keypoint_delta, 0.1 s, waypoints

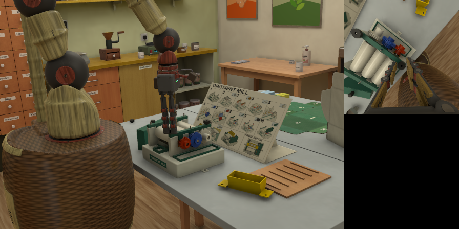R -22 383 1190, 0 100 0, -28 0 -96, 29. Base. Camera 1254, -2 28 96, 100 6 0

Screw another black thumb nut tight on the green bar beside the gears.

R499500500489501484511501516 B501500500
